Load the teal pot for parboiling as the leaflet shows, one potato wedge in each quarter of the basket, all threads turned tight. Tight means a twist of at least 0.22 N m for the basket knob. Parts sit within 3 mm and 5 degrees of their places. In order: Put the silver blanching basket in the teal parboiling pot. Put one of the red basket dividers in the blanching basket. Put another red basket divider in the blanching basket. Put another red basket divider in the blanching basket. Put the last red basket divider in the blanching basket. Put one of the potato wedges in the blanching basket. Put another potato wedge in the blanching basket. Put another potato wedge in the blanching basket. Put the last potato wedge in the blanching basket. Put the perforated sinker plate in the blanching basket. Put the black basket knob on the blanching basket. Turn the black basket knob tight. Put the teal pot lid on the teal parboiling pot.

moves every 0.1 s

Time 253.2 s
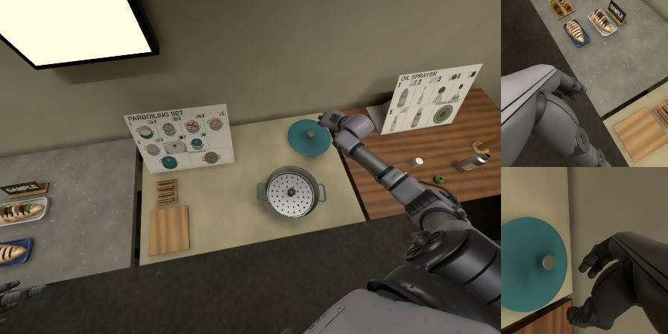C566 R586688387539584539422508562052t514513624i524580625m505581625r489540566l473537559e613627280 L382621235540586533590456507096t515512623i526395624m505394625r484394622l460398603e397555139 E465566

B520485525
B508494510
hold
hold
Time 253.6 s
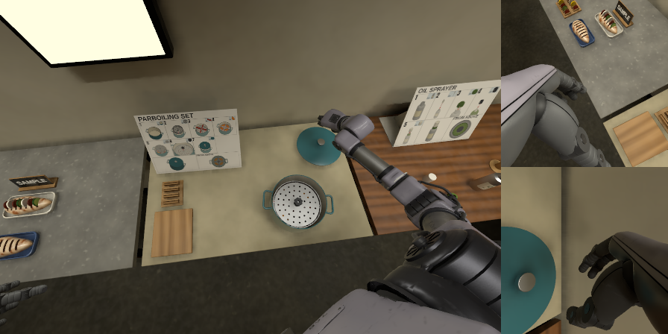C566 R591690383539584538422508562052t514513624i524580625m505581625r489540566l473537559e617628276 L386623233540586532590456507096t515512623i526395624m505394625r484394622l460398603e400555137 E465566

hold
hold
hold
R500513501499499504500
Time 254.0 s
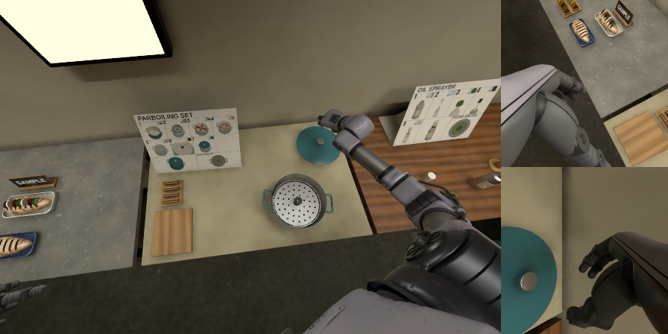C566 R591689384539584539422508562052t514513624i524580625m505581625r489540566l473537559e617628277 L386622233540586532590456507096t515512623i526395624m505394625r484394622l460398603e400555137 E465566

R500528501499498509500
R500541501498498512500
R501546501498498512500
R500538502499499508500
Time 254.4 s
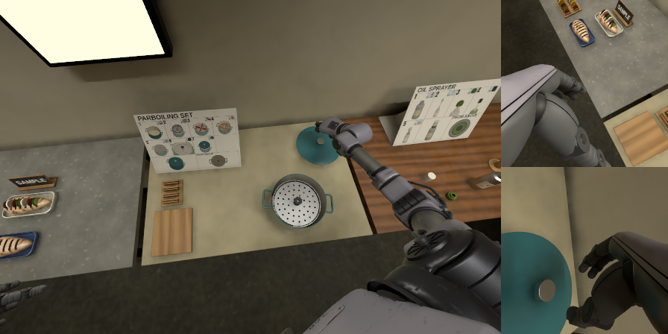C566 R591705384524590537420497560052t514513624i524580625m505581625r489540566l473537559e610632279 L386622233540586532590456507096t515512623i526395624m505394625r484394622l460398603e400555137 E465566

R500527501
R499515500500499501500
hold
hold
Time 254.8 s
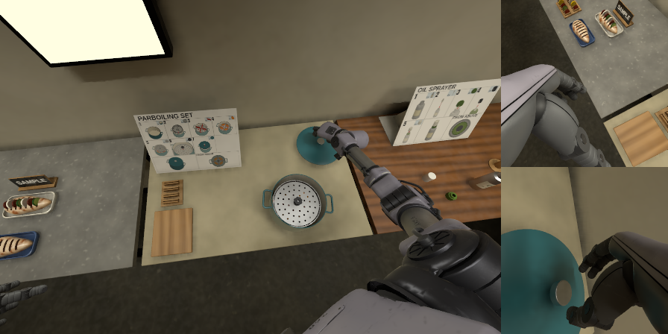C566 R590713385521590537419495559052t514513624i524580625m505581625r489540566l473537559e606634281 L386622233540586532590456507096t515512623i526395624m505394625r484394622l460398603e400555137 E465566

hold
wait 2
R501500499
hold
hold
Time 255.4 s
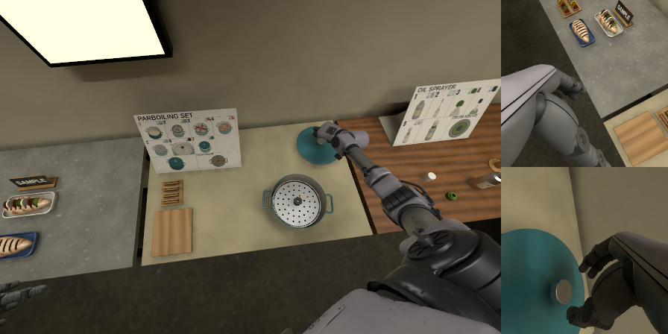C566 R591713384521590537419495559052t514513624i524580625m505581625r489540566l473537559e606634281 L386622233540586532590456507096t515512623i526395624m505394625r484394622l460398603e400555137 E465566

hold
R500509500
R500518501499499500500
R499519501
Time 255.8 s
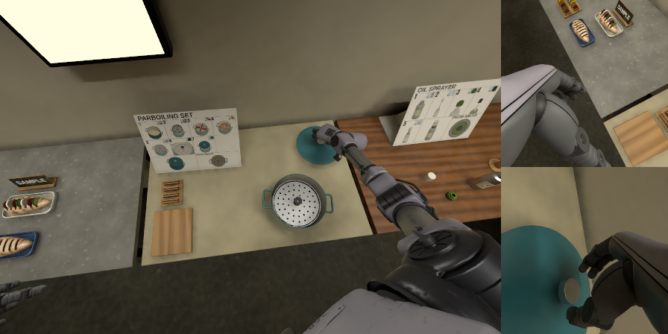C566 R590718384521591537419495558052t514513624i524580625m505581625r489540566l473537559e603635283 L386622233540586532590456507096t515512623i526395624m505394625r484394622l460398603e400555137 E465566

R500515501
R501514499
R500512500
R499506501
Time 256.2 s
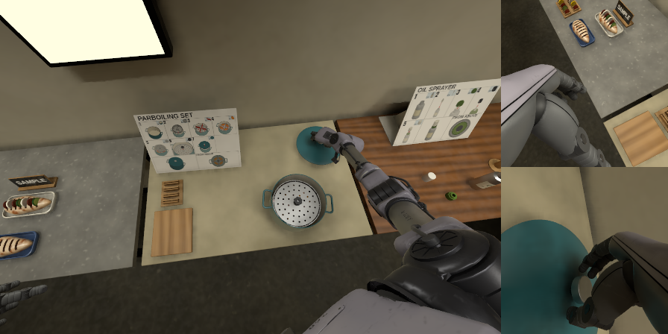C566 R591723384521591537419495558052t514513624i524580625m505581625r489540566l473537559e598635287 L386622233540586532590456507096t515512623i526395624m505394625r484394622l460398603e400555137 E465566

hold
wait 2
Rt501502500i500498500m500499500
Rt501505500i500495500m500495500
hold
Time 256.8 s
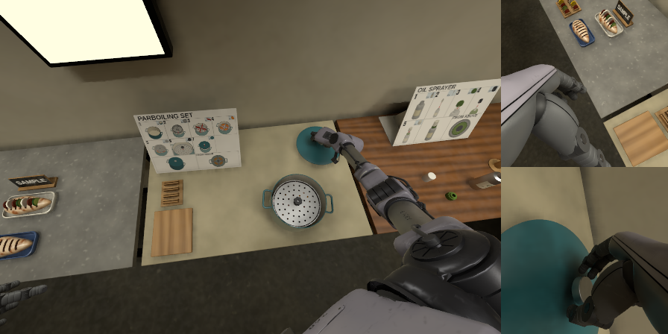C566 R590723384521591537419495558046t515516624i523577625m505578625r489540566l473537559e597635287 L386622233540586532590456507096t515512623i526395624m505394625r484394622l460398603e400555137 E465566

Rt500504500i500495500m500495500
Rt500503500i500495500m500495500
Rt500503500i500495500m500495500
Rt500503500i500495500m500495500
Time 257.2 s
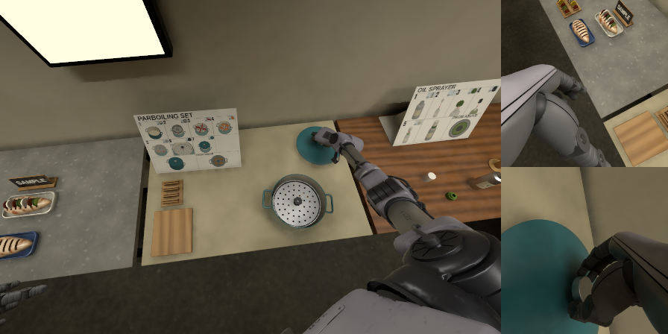C566 R590723384521591537419495558036t515520624i523571625m505571625r489540566l473537559e597635287 L386622233540586532590456507096t515512623i526395624m505394625r484394622l460398603e400555137 E465566

Rt500503500i500495500m500495500
Rt500499500i499495500m500495500
Rt500505499i500497499m500498499
Rt501520496i499491498m500493497r500501498l500501498
Rt503533490i499486495m500487494r500500497l500500497
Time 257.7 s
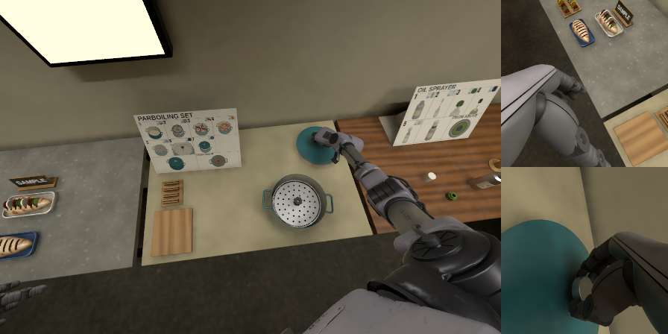C566 R590723384521591537419495558031t515522624i522568625m505569625r489540565l473538558e597635287 L386622233540586532590456507096t515512623i526395624m505394625r484394622l460398603e400555137 E465566

R501500500t503534489i499483495m500485494r500500497
Rt503534488i498481494m500482493r500500497l500500498
Rr500500497l500500498
R500500500501500500500r500500497l500500498
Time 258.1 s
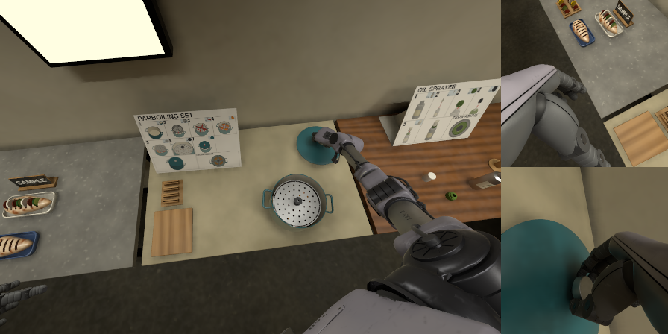C566 R591723384521591536419495558030t515523624i522568625m505568625r489540561l473538555e597635287 L386622233540586532590456507096t515512623i526395624m505394625r484394622l460398603e400555137 E465566

Rr500500497l500500498
hold
R500499501r500501498l500501498
R501495501
R501489501
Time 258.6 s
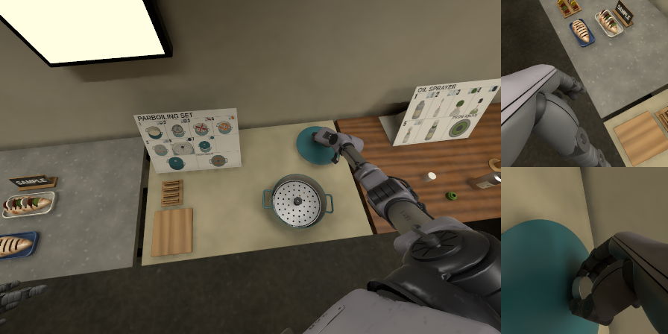C566 R591723384521591537419495558030t515523624i522568625m505568625r488541558l473538553e598635286 L386622233540586532590456507096t515512623i526395624m505394625r484394622l460398603e400555137 E465566

R500479501t504534488r500501498l500501499
R500471501
R498461496500499500500
R494455488500497500500m500484493r500501500l500501499
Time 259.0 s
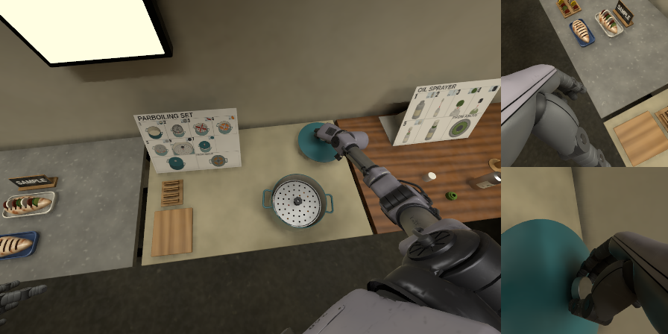C566 R590712383521591537419496558030t516523624i522567625m505568625r488542556l472539552e607634280 L386622233540586532590456507096t515512623i526395624m505394625r484394622l460398603e400555137 E465566

R489456478501495500500
R485461469500494500500
R482465463500493501500
R481466461500492501500
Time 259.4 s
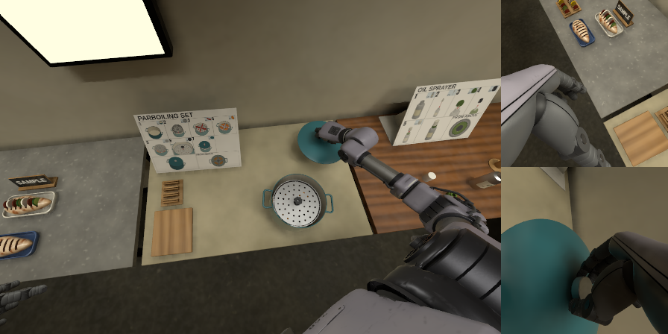C566 R584695371518590539414495551030t516523624i522567625m505568625r488543556l472540551e626623271 L386622233540586532590456507096t515512623i526395624m505394625r484394622l460398603e400555137 E465566

R481472459500491500500
R479479457500491500500
R477486454500490501500
R477492453499490501500
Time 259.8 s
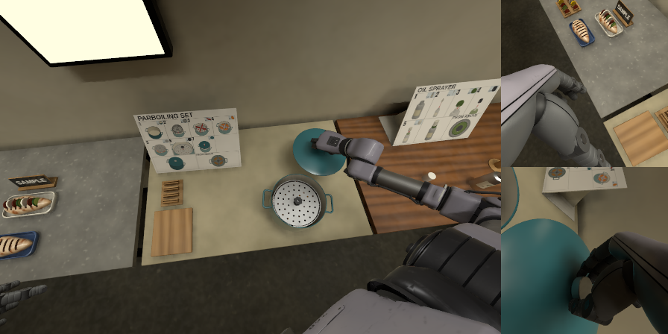C566 R575686353513590541408495539030t516523624i522567625m505568625r488543556l472540551e638609267 L386622233540586532590456507096t515512623i526395624m505394625r484394622l460398603e400555137 E465566

R478495452499490500500
R478498454500490500500
R478499453500490501500
R477499452500490501500
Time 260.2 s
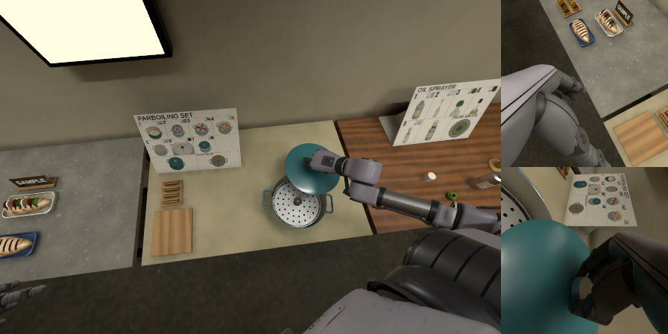C566 R565685331506590542403495525030t516523624i522567625m505568625r488543556l472540551e641608257 L386622233540586532590456507096t515512623i526395624m505394625r484394622l460398603e400555137 E465566

R478499454500490500500
R477500454500490500500
R478501454499490500500
R480502458499491500500
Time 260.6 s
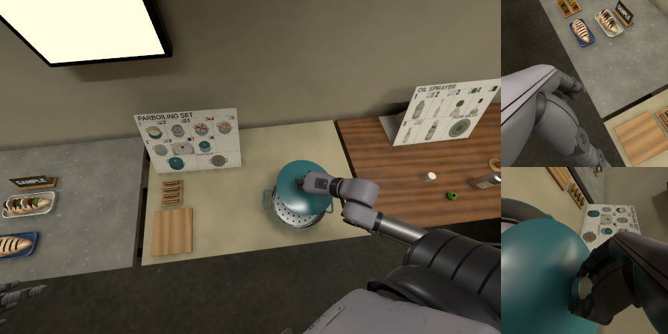C566 R556686311501590543401495511030t516523624i522567625m505568625r488543556l472540551e637617238 L386622233540586532590456507096t515512623i526395624m505394625r484394622l460398603e400555137 E465566

R486508471500494500500
R492514485500497500500
R497511495
hold
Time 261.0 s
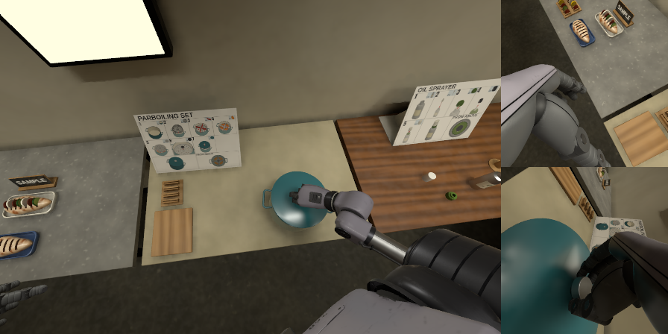C566 R552690303498590543400495506030t516523624i522567625m505568625r488543556l472540551e629624226 L386622233540586532590456507096t515512623i526395624m505394625r484394622l460398603e400555137 E465566

hold
Rt502535487i499483494
hold
hold
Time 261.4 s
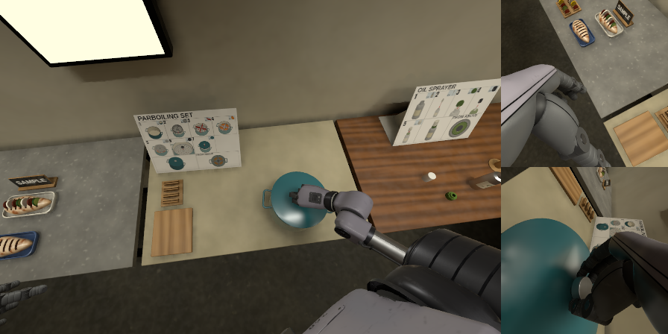C566 R552690303498590543400495506030t515523624i522567625m505568625r488543556l472540551e629624226 L386622233540586532590456507096t515512623i526395624m505394625r484394622l460398603e400555137 E465566

hold
R499498501
hold
hold
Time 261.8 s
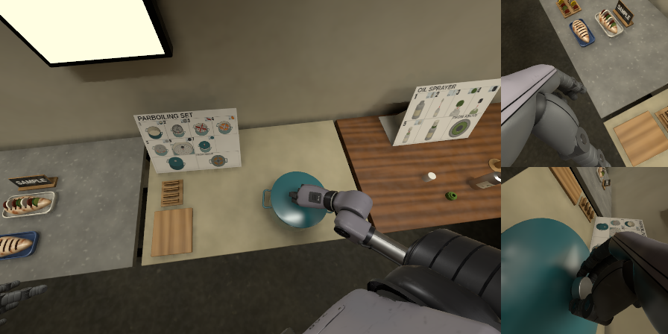C566 R552690303498590543400495506030t515523624i522567625m505568625r488543556l472540551e628625226 L386622233540586532590456507096t515512623i526395624m505394625r484394622l460398603e400555137 E465566

hold
R500498499
R500499498500500499500
R500500497501500498500
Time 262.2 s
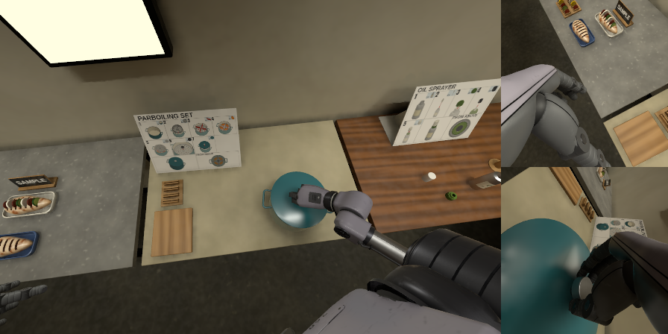C566 R552691303499590543400496506030t515523624i522567625m505568625r488543556l472540551e628625225 L386622233540586532590456507096t515512623i526395624m505394625r484394622l460398603e400555137 E465566

R500501498501500498500
R500502499
R500502501
R500502500
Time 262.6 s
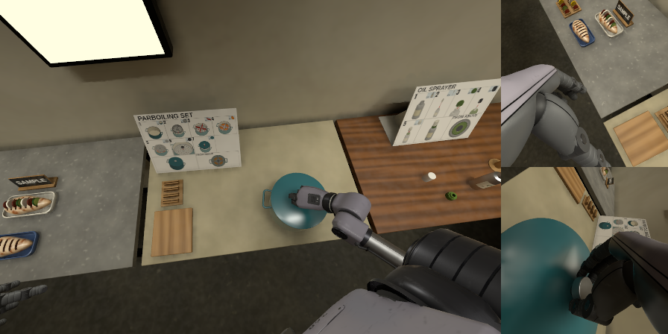C566 R552692302500590543400498506030t515523624i522567625m505568625r488543556l472540551e626627223 L386622233540586532590456507096t515512623i526395624m505394625r484394622l460398603e400555137 E465566

R500502500
R500503500
R500503500
R500503500
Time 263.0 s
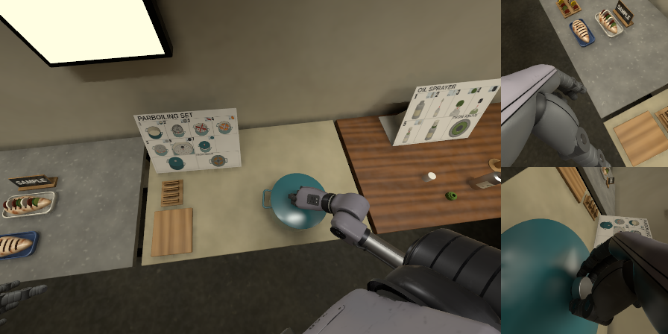C566 R552694302500590544400498506030t515523624i522567625m505568625r488543556l472540551e625627222 L386622233540586532590456507096t515512623i526395624m505394625r484394622l460398603e400555137 E465566

R500503500
R500498500
hold
R500498500
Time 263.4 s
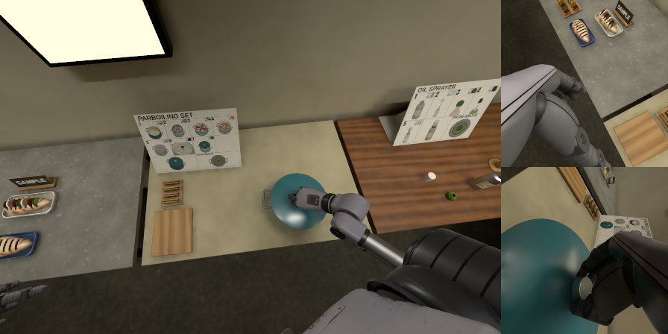C566 R552694302501590543400498506030t515523624i522567625m505568625r488543556l472540551e625628222 L386623233540586532590456507096t515512623i526395624m505394625r484394622l460398603e400555137 E465566

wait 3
R500500500
R500501500
R500501500
hold
R500501500
hold
R500498500
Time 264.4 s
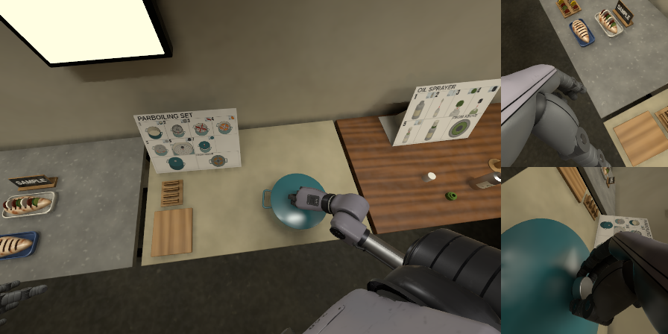C566 R552694302501590544400498506030t514523624i522567625m505568625r488543556l472540551e624628222 L386623233540586532590456507096t515512623i526395624m505394625r484394622l460398603e400555137 E465566

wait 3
R500498500
hold
hold
Rt505535487i499483495
Rt504533488i499484495m500484494
R500501500t502517496i499492498m500492498
R500503500t499500500i500499500m500499500
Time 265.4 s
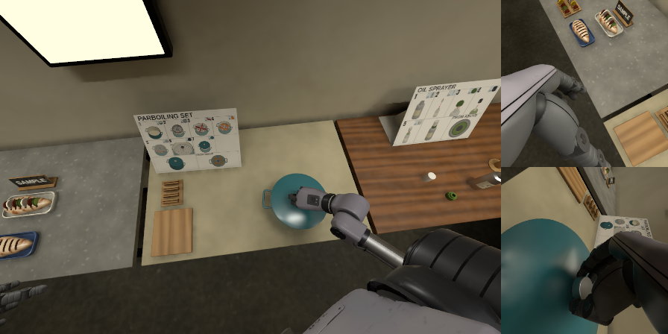C566 R552694302500590544400498506030t515523624i522567625m505568625r488543556l472540551e625627222 L386622233540586532590456507096t515512623i526395624m505394625r484394622l460398603e400555137 E465566

Rt500499500i500501500m500501500
hold
Rt500501500i500501500m500501500
Rt500499500i500502500m500501500
Rt500496500i501506500m500505500r500500501l500500501
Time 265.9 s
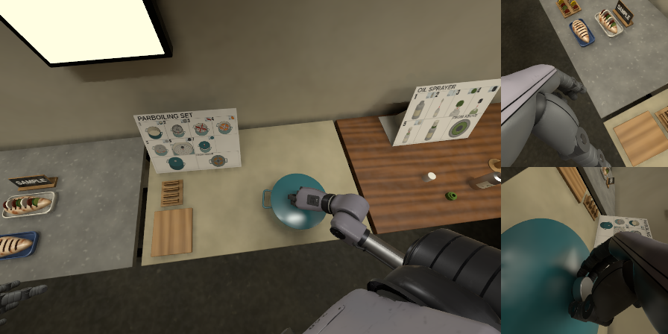C566 R552694302500590544400497506035t514520624i522569625m505570625r488543556l472540551e624628222 L386623233540586532590456507096t515512623i526395624m505394625r484394622l460398603e400555137 E465566

Rt500493500i501511500m500509500r500498505l500499504
Rt501492500i502516500m500511500r500497506l500499504
Rt501493500i502518500m500509500r500498507l500499505
Rt500496500i501514499l500499504
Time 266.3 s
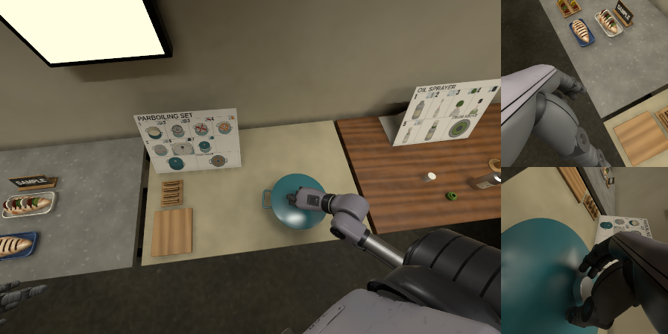C566 R552694302500590544400497506056t515511624i524584625m505582625r489540562l473539555e624628222 L386622233540586532590456507096t515512623i526395624m505394625r484394622l460398603e400555137 E465566

R500501500i501507500r500500503l500499504
Ri500496501r500500502l500499502
Ri499493501
Rt500501500
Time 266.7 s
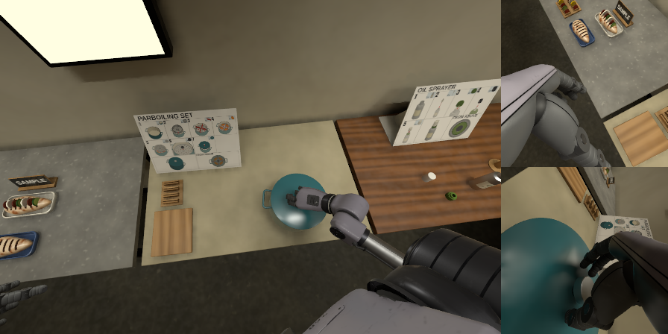C566 R552695302500590544400497506061t515509624i524587625m505584625r489540566l473538559e624628222 L386622233540586532590456507096t515512623i526395624m505394625r484394622l460398603e400555137 E465566

Ri500495500
hold
Ri500496500
R501500500
Ri500496500
R500493500
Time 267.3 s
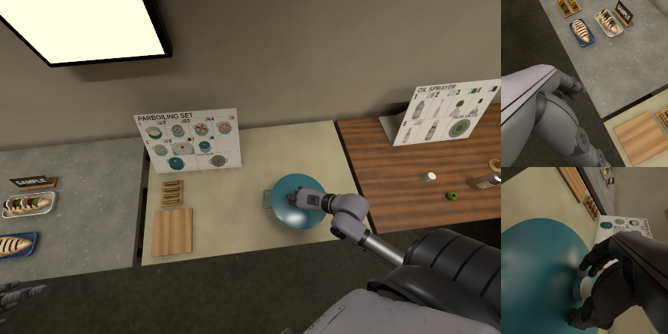C566 R552694302500590543400497506058t515510624i524583625m505584625r489540566l473538559e625627222 L386622233540586532590456507096t515512623i526395624m505394625r484394622l460398603e400555137 E465566

R500483500500500500500
R501472501501500502500i500501500
R502464501502499505500i500502500
R502467500502498507500
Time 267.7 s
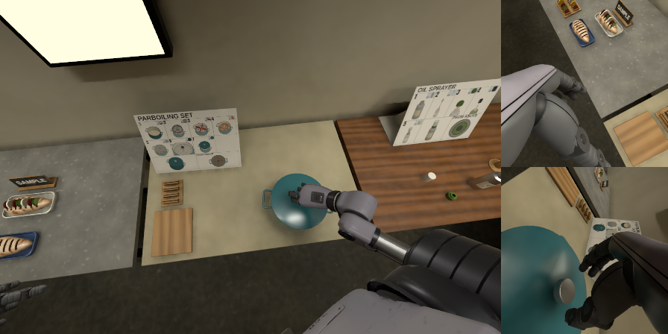C566 R552684302497590544400494505058t515510624i524582625m505584625r489540566l473538559e634619228 L386622233540586532590456507096t515512623i526395624m505394625r484394622l460398603e400555137 E465566

R501475500502498507500
R499485499501499506500
R499494499
hold
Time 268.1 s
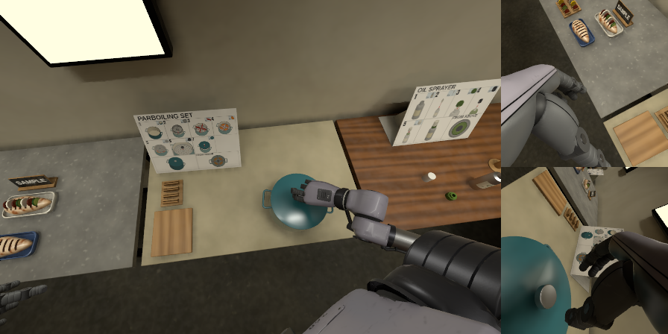C566 R552676302489588545401486504058t515510624i524583625m505584625r489540566l473538559e642608237 L386622233540586532590456507096t515512623i526395624m505394625r484394622l460398603e400555137 E465566

hold
hold
hold
hold
